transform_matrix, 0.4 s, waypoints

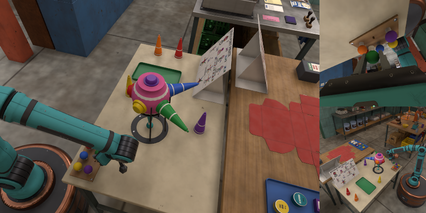R 475 -122 91, -46 47 -75, -77 -63 7, 34. Base. Camera 542 -588 928, 25 59 -77, 94 -33 6
matrix: 0.442 -0.770 -0.460 0.475 -0.613 -0.634 0.472 -0.122 -0.655 0.073 -0.752 0.091; gripper: 0.034
base: 0.000 0.000 0.000

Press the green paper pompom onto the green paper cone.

matrix: 0.397 -0.791 -0.466 0.483 -0.628 -0.604 0.491 -0.123 -0.670 0.098 -0.736 0.094; gripper: 0.000
